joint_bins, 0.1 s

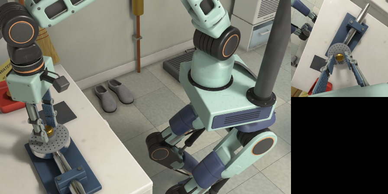R joints -27 30 -11 79 5 71 42, 551 181 99, 0 -1 -100, 45 89 -1, 40. Torso joints 240. Base. Camera 456 776 678, -19 -73 -66, -97 25 0

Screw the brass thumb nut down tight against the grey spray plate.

134 127 137 130 123 127 89 74 128 128 128 128
